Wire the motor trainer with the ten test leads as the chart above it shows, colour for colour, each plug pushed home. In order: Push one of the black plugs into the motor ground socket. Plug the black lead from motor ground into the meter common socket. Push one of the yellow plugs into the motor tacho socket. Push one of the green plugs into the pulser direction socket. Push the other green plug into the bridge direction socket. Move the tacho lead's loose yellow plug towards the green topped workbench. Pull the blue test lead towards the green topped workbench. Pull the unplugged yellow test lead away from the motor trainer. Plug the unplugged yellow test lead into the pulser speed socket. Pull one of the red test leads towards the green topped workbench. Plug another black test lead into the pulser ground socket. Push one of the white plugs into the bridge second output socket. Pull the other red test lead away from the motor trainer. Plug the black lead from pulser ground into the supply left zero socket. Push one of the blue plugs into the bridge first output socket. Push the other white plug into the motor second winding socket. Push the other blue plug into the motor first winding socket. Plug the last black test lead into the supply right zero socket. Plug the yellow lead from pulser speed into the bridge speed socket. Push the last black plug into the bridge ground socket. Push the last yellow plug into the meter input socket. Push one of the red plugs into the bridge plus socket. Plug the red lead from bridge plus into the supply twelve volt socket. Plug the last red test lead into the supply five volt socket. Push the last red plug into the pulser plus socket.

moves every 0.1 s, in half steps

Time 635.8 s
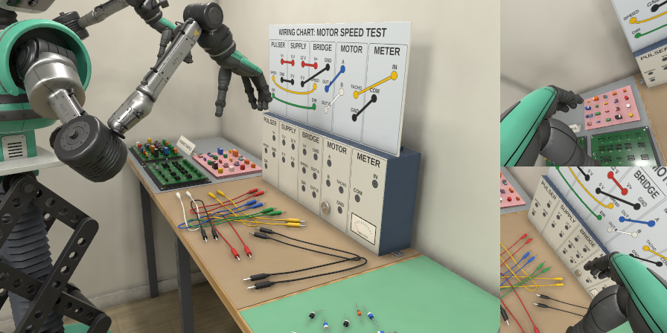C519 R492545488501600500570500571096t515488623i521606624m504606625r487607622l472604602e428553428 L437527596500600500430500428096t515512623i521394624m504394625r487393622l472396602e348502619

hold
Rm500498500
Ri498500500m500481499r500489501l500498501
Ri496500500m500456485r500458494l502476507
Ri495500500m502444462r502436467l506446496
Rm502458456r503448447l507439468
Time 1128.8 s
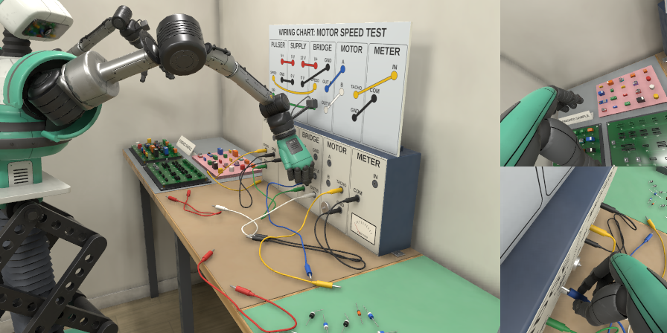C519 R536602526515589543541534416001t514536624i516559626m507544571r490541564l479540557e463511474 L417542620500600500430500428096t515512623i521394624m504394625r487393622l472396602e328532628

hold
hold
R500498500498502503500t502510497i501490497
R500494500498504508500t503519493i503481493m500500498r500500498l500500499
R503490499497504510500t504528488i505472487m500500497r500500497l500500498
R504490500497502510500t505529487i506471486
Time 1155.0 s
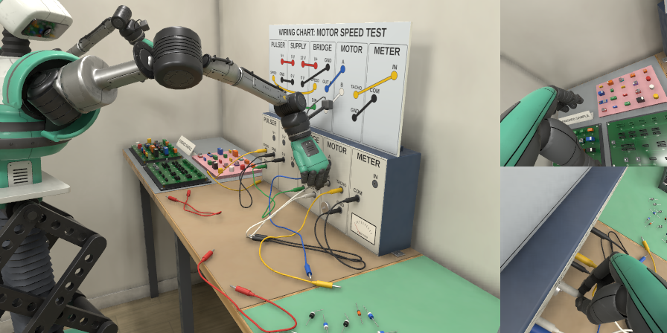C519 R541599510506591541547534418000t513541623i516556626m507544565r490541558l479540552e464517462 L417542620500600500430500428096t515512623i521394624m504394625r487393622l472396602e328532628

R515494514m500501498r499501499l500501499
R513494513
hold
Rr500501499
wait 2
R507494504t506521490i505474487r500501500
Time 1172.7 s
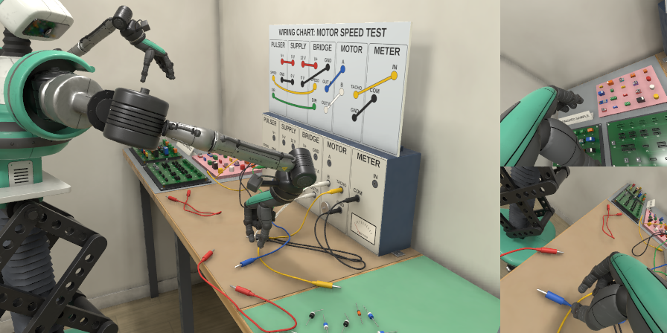C519 R501617464492599494440500580007t515531624i516562626m507544574r490540566l478539560e449540429 L418542621500600500430500428096t515512623i521394624m504394625r487393622l472396602e328532628

R498506499500470500500
hold
R500500500
R500498500500500500500
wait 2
R483498513
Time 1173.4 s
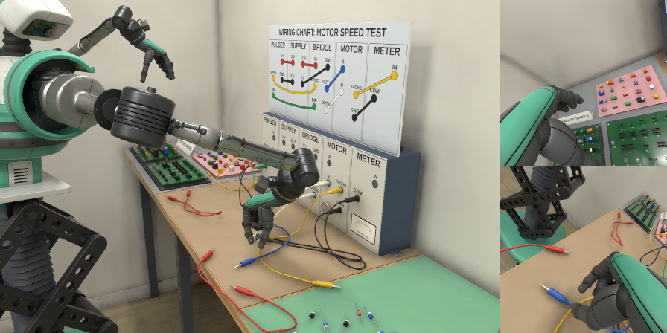C519 R501618464492599493432500573007t515531624i516562626m507544574r490540566l478539560e452540431 L417542621500600500430500428096t515512623i521394624m504394625r487393622l472396602e328532628

R469500525
R457498533
R455498532
R458498531
R466500526e483506485
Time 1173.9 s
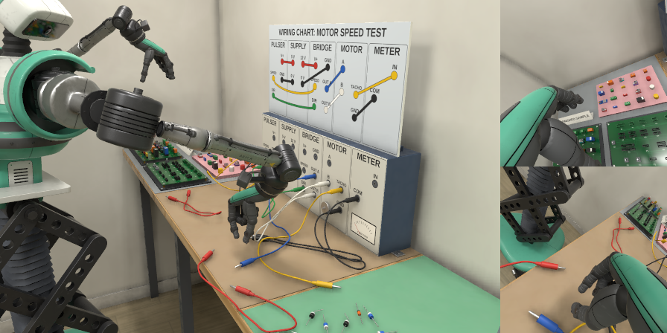C519 R492618471493599493432501573007t515531624i516562626m507544574r490540566l478539560e447540426 L417542621500600500430500428096t515512623i521394624m504394625r487393622l472396602e328532628

R479500515
hold
hold
hold
R513504482500504500500
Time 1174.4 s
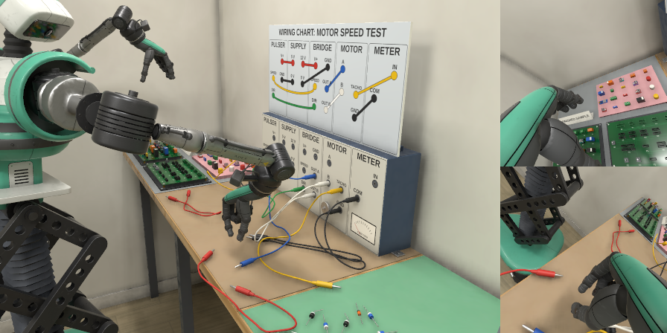C519 R489618473492599493432500573007t515531624i516562626m507544574r490540566l478539560e446541425 L417542621500600500430500428096t515512623i521394624m504394625r487393622l472396602e328532628

R526510464500508500500
R537514450500512500500
R538516448500512500500
R530524457
R519532472
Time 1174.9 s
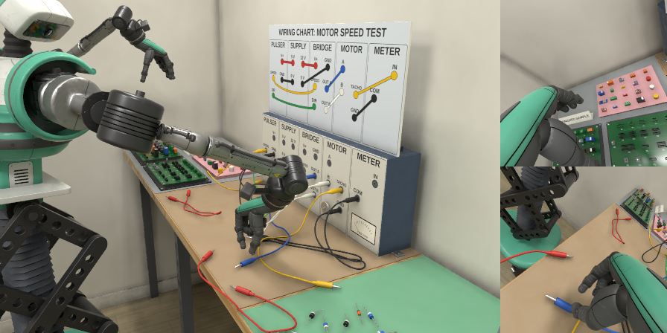C519 R497622462492599494438500579007t515531624i516562626m507544574r490540566l478539560e448541427 L417542620500600500430500428096t515512623i521394624m504394625r487393622l472396602e328532628

R509532489498500499500
R502526497
R498514499
hold
hold
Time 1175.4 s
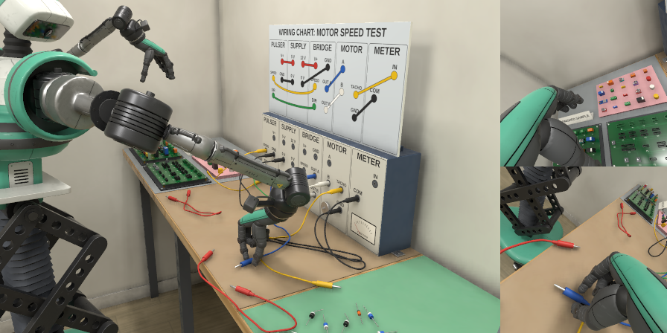C519 R498627461492599493438501579007t515531624i516562626m507544574r490540566l478539560e450541430 L417542621500600500430500428096t515512623i521394624m504394625r487393622l472396602e328532628

Ri499501500
R500502500t500503500i500497500
Rt500505500i500495500
Rt500505500
Rt500505500i501493500
Rt500505500i501492499
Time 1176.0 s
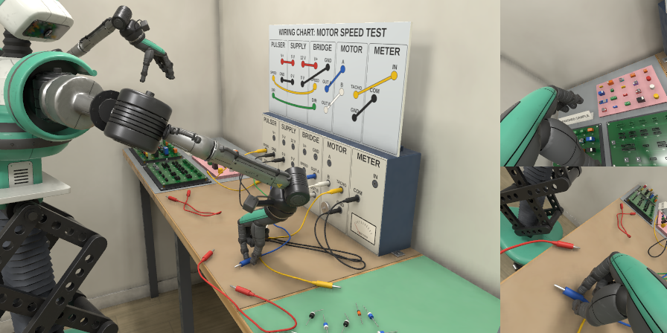C519 R498627461492599493438500579001t515535625i515559627m507544574r490540566l478539560e450541430 L417542621500600500430500428096t515512623i521394624m504394625r487393622l472396602e328532628

Rt500499500i501493499
Rt500504498i501492497
Rt501509497i502489496m500500497r500500497l501500497
hold
Rm500500497r500500497
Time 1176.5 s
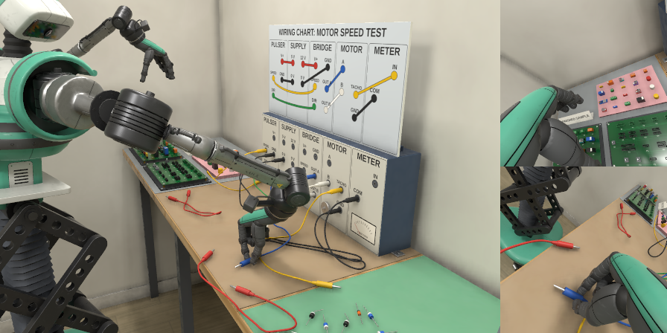C519 R498627461492599493438500579000t515536624i516558626m507544572r490540564l479539557e450541430 L417542621500600500430500428096t515512623i521394624m504394625r487393622l472396602e328532628

Rm500500497r500500497l501501497
Rm500500497r500500497
Rm500500497
Rm500500497r500500497l500500498
hold
Rm500500497r500501498l500500498
hold
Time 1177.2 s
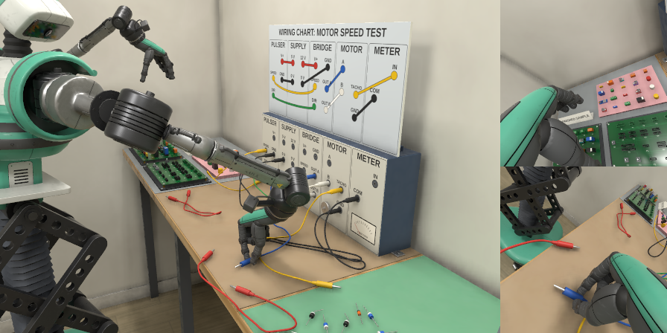C519 R498627461492599493438501579000t515536624i516558626m507544567r490540559l479540553e450541430 L417542621500600500430500428096t515512623i521394624m504394625r487393622l472396602e328532628

Rt501510497i502489496m500500497r500501499l500501499
Rt501511497i502488496m500501498r499501499l500501499
Rt501512496i502487496r499501498
R499500497l500501499
R499498497m500500499r500501499
R501496498
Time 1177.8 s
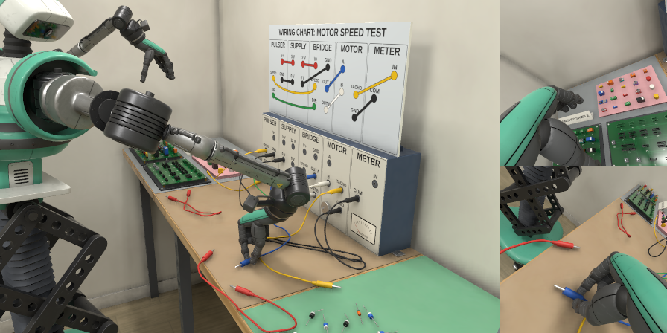C519 R498627461492599493438501579000t515537624i516558626m507545563r490542556l478541551e450541429 L417542621500600500430500428096t515512623i521394624m504394625r487393622l472396602e328532628

R500492500
R500486500
R500480500500502500500
R506468506500514500500
R510456511500526500500
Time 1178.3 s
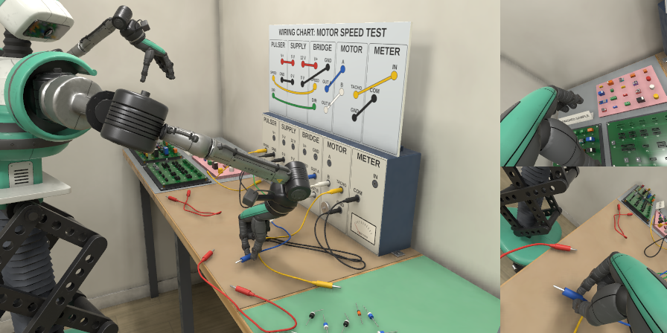C519 R498623461492599493441501581000t515537624i516557626m507545563r490542556l478542551e448541428 L417542621500600500430500428096t515512623i521394624m504394625r487393622l472396602e328532628

R512448514500534500500
R512448514500538500500
R515456514500540500500e474506477 Le498500499
R513464513500540500500
R514470515502538501500
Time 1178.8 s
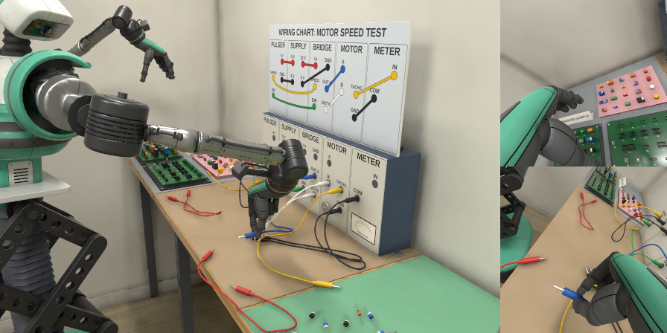C519 R502611465490599497471500596000t515537624i516557626m507545563r490542556l478542551e442541422 L417542621500600500430501428096t515512623i521394624m504394625r487393622l472396602e328532628

R512474512500538500500
R515472514500540500500
R515472514500540500500
R512472514502540501500
R512472512500538500500
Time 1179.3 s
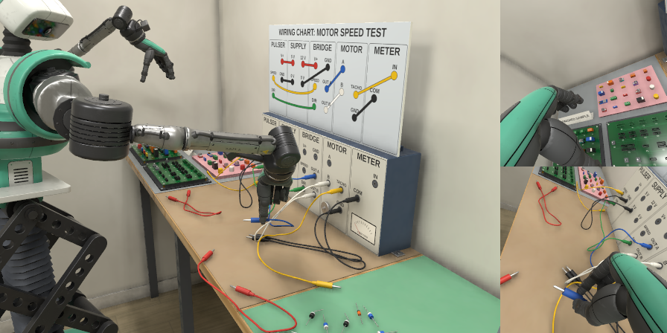C519 R505604468488599501505500600000t515537624i516557626m507545563r490542556l478542551e437541418 L417542621500600500430500428096t515512623i521394624m504394625r487393622l472396602e328532628

R513472513500538500500
R513472513500540500500
R512472514500540500500
R512474514500540500500t503511496r500501499
R511476516502538501500
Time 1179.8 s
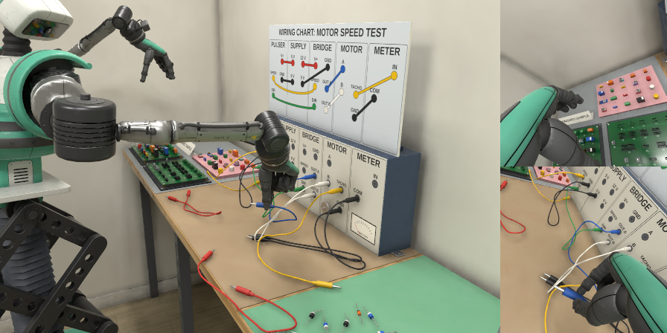C519 R509597472489599504539500592000t515536624i516557626m507545563r490542556l478542551e432540415 L417542621500600500430500428096t515512623i521394624m504394625r487393622l472396602e328532628

R510478515502538501500
R510480515501540503500
R509482512501540503500
R508482514501540503500
R508482514501538503500
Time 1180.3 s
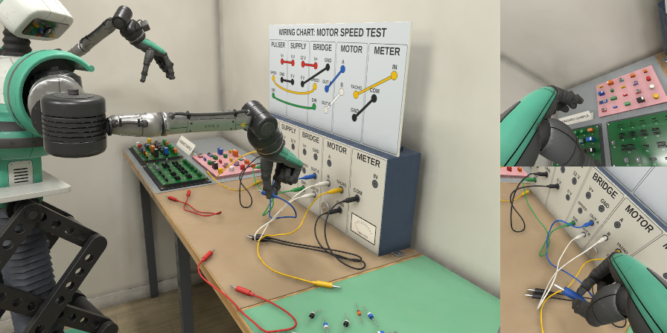C519 R512592475489599509568501573000t516536624i516557626m507545562r490543556l478542551e429538413 L417542621500600500430500428096t515512623i521394624m504394625r487393622l472396602e328532628

R510482515501538503500
R511482513501540503500e500496500
R508484514500540504500
R508482514501540503500
R508482514501540503500
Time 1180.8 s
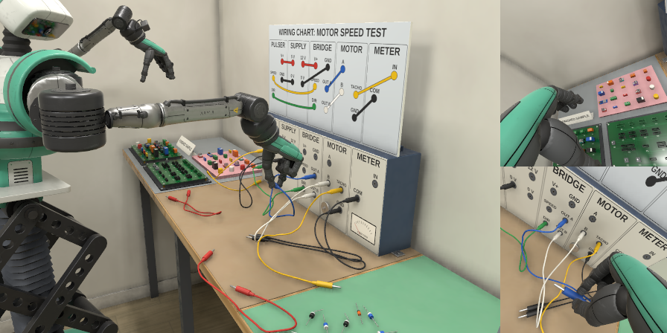C519 R514588479490599513589503546000t516536624i516557626m507545562r490543556l478542551e429536413 L417542621500600500430500428096t515512623i521394624m504394625r487393622l472396602e328532628

R510482515501540503500
R510482515500540504500
R510484515500540504500
R510484515501540503500
R509486517501540503500t501511497
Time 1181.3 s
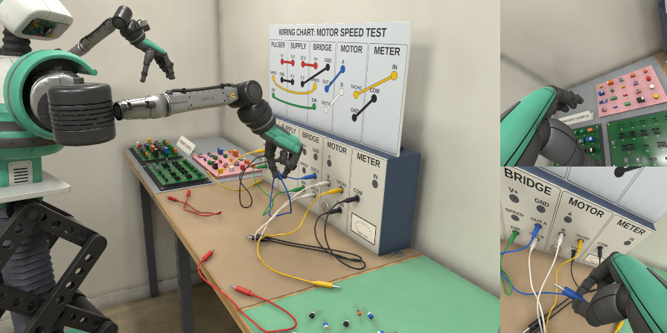C519 R517583483493598517599505513000t516536624i516557626m507545562r490543556l478542551e433534415 L417542621500600500430500428096t515512623i521394624m504394625r487393622l472396602e328532628

R509488517501538505500
R509490517503538507500
R510494515503538507500
R509494517505540508500
R509494520506540506500
